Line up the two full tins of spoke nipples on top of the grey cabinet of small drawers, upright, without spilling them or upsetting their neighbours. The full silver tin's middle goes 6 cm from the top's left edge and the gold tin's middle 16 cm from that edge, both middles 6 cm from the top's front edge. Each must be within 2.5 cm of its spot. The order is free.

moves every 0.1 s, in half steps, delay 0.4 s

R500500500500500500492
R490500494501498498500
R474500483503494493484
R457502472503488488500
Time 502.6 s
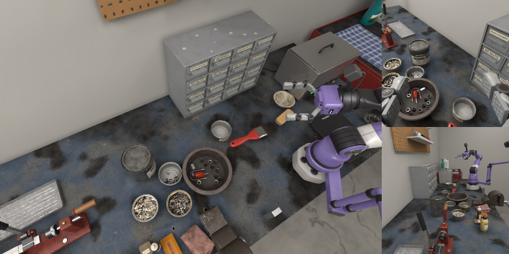C558 R561596332404524514512491599082

R438506460504484484476
R425516451506482481500
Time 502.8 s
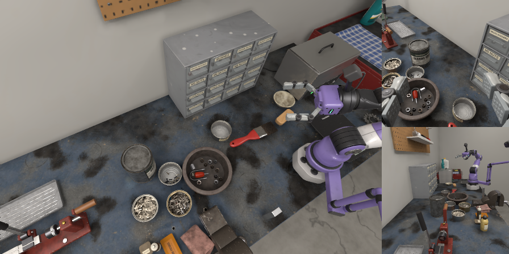C558 R561596332404524514512491599082

R420526442506478481491
R419534440504478480500
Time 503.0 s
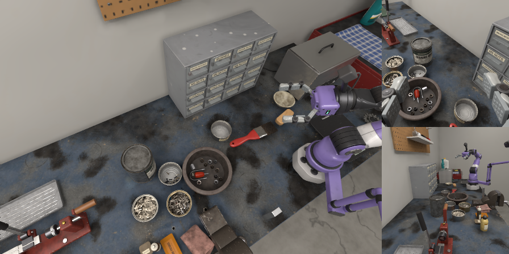C558 R557596329405528511508489599080

R421542438504480480492
R428552439503480482500
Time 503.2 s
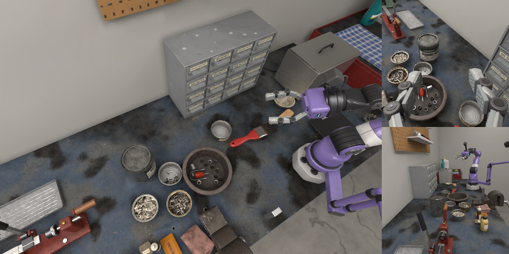C558 R549597325406534506501487599057

R431560440502480484491
R438566441502480484500
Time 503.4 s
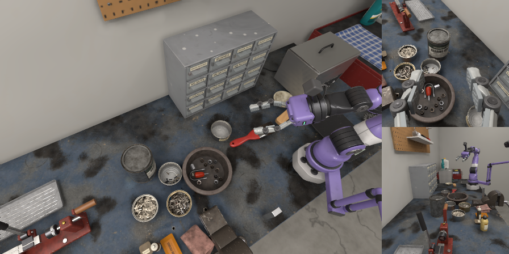C558 R540600318409542499492486599050

R444570441502480484492
R449576443500482483500
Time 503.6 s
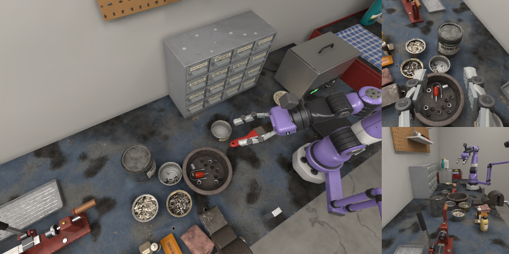C558 R531606312413549493484485598043

R456580444500484483492
R460584443500484485500
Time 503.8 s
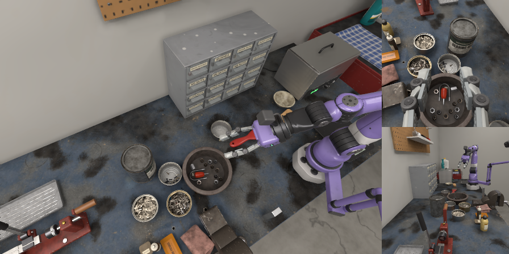C558 R524613305417555487476486596034

R463588447499484487500
R467590448500486489500
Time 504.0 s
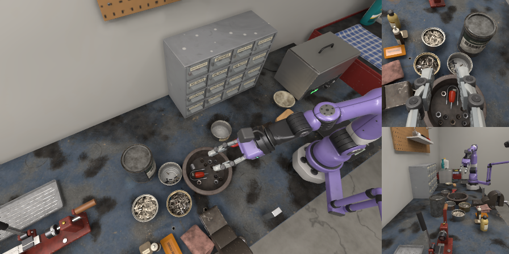C558 R518621299422561482468487594027

R468590451499488493500
R471584454495490496500
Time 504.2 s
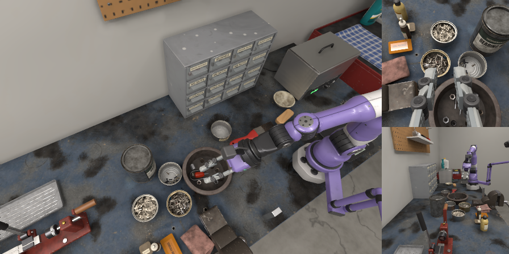C558 R513630292428566478462489592019

R473576459496492499500
R478562470497494501500
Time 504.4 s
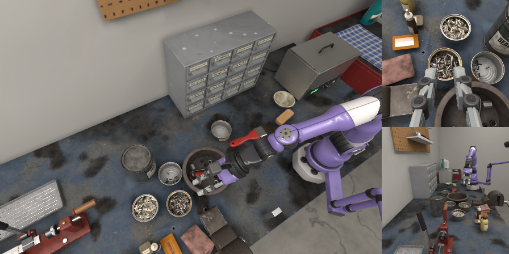C558 R508640287433569474456491590019

R480544479497498503500
R487524489
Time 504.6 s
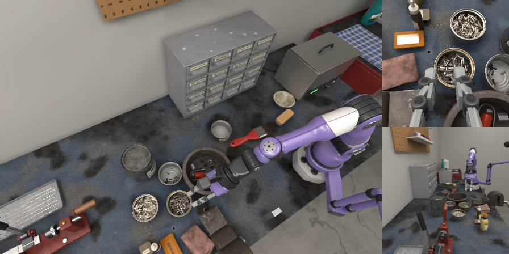C558 R506648282435571472453492588019

hold
R501502498
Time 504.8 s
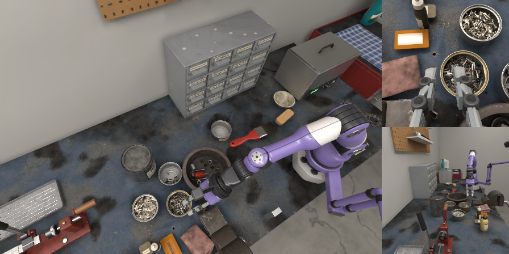C558 R502658277437571468450494586019

hold
R500500500
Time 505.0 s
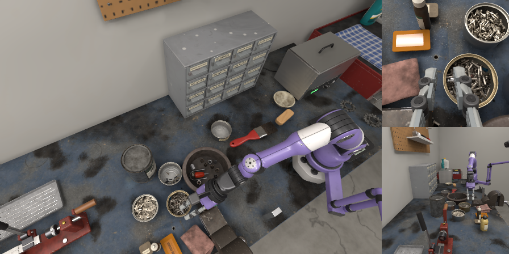C558 R500662275436570467450495586019

R499510502
R497528501
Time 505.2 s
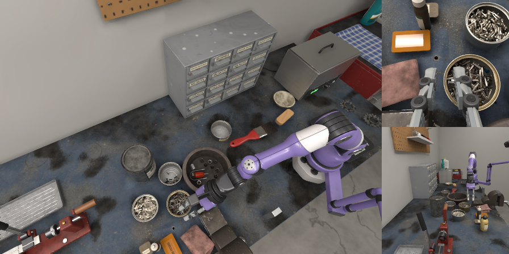C558 R500663275436570467450495586019

R498538499500498500500
R500538500
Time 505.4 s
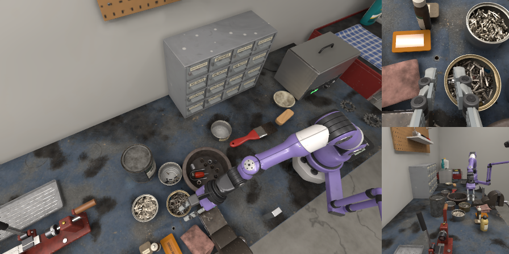C558 R500663275436570467450495586019

R502530501
R500520500
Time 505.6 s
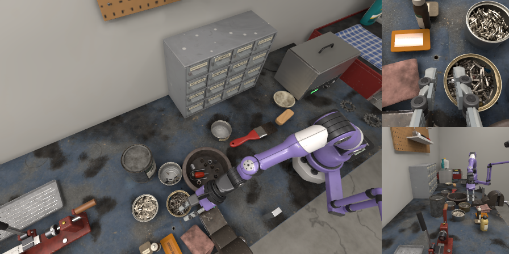C558 R500665275436570467450495586019

R500510500
R500504500
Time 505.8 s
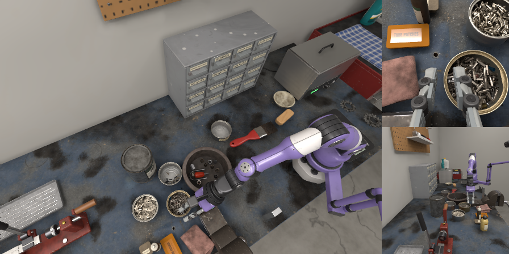C558 R499669275437570467449495586019

hold
R500500500500500500481
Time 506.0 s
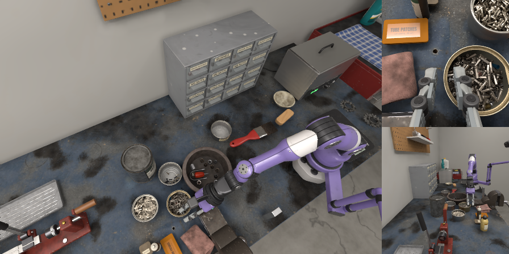C558 R500672275437570467449495586019

hold
hold
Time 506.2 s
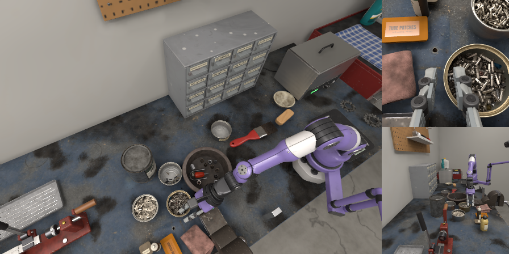C558 R500673275436570467449495586019

hold
hold
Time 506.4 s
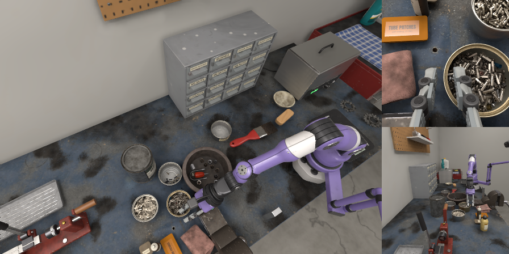C558 R500673275436570467449495586019

hold
hold
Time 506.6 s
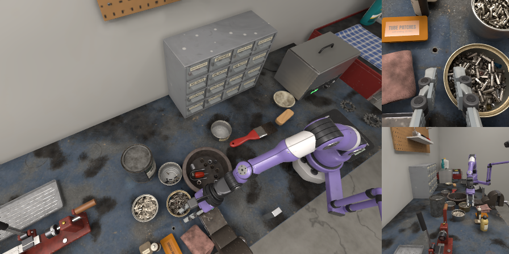C558 R500673275436570467449495586015

hold
hold
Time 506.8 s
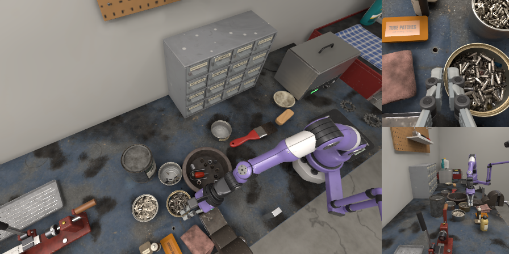C558 R500673275437570467449495586005

hold
R500482500
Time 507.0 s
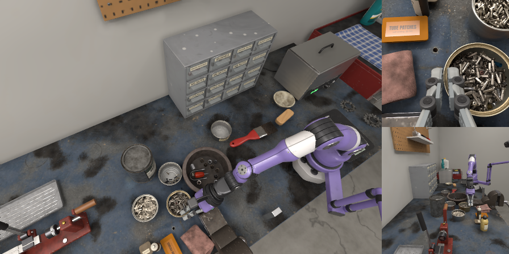C558 R500673275437570466449495586005

R500462500
R499434502
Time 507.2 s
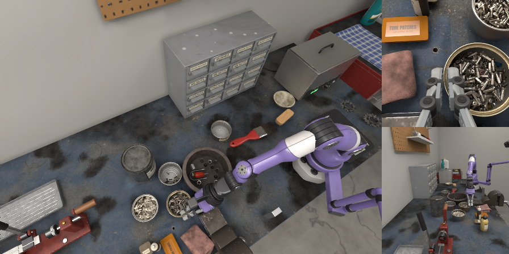C558 R500673275437570466449495586005

R501418507501502503500
R506406517
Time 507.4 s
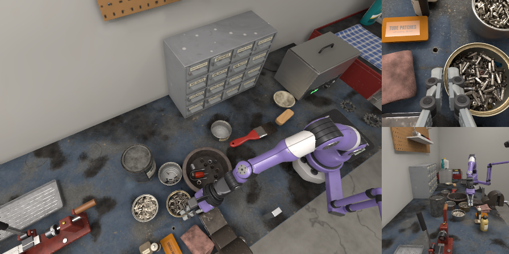C558 R500673275437570466449495586005

R508408523499502502500
R507422520499504502500
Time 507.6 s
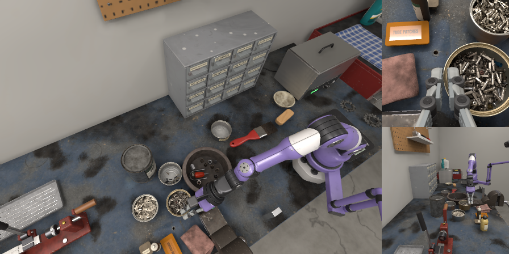C558 R500668275437570467449495586005

R505442515501502503500
R501468507
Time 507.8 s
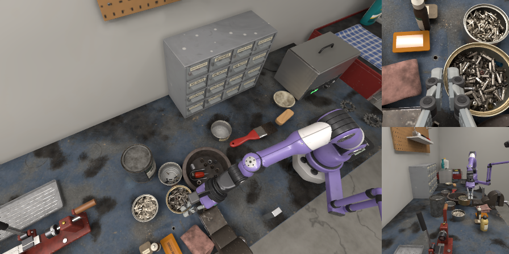C558 R500658276437570468450495587005

R499488502
hold
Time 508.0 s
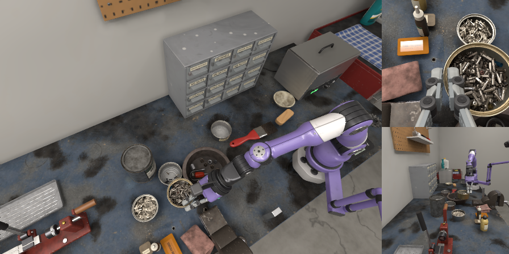C558 R502648279436570468451495587005

hold
hold
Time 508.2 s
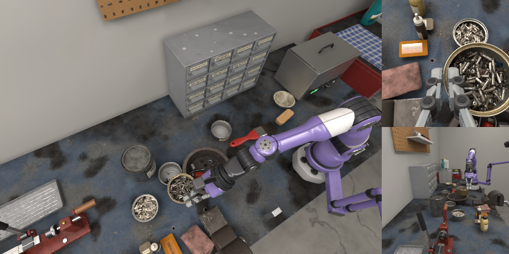C558 R502643280436570469452495587005

hold
R504488517503504503500
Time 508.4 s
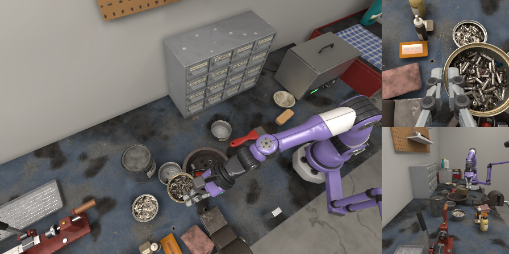C558 R502643280436570469452495587005

R509476536503510503500
R515462555506514502500
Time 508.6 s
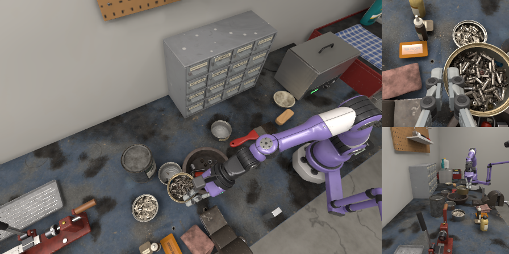C558 R502643280436570468452495587005

R518454569506518500500
R521446582506522502500
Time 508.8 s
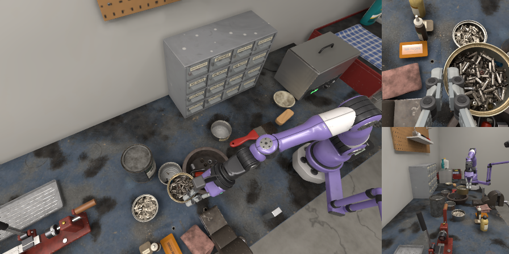C558 R502643281435570469452495587005

R524444591506526502500
R525442594506526500500
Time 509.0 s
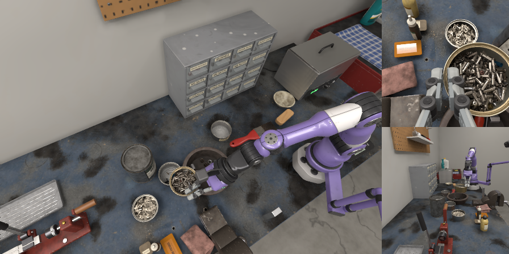C558 R504640286433569473456493590005

R524442591506526500500
R523440593504528501500
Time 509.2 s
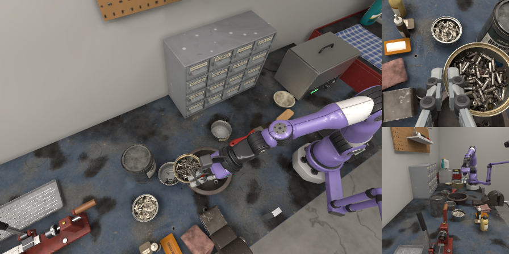C558 R506634294432570479463491592005

R525440594502530501500
R525440594502532501500
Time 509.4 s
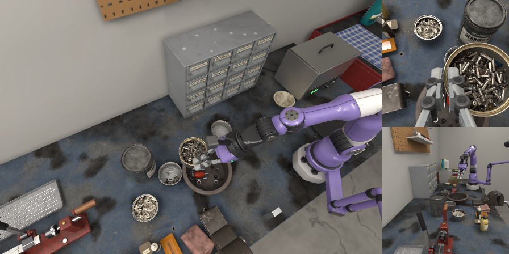C558 R509628304430570488473489596005

R525440594502532501500
R525442594500532500500
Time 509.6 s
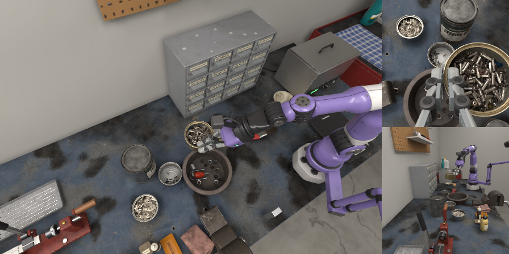C558 R512622314429570496482488598005

R525442594497534501500
R525440594497538503500
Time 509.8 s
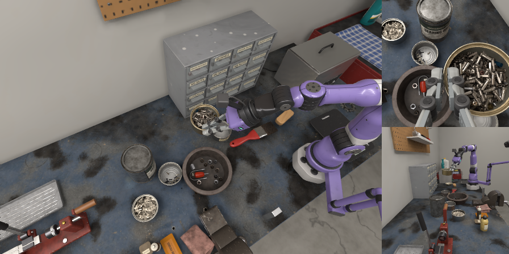C558 R515615325429570505494487599005

R525442594497538503500
R519450598494536504500
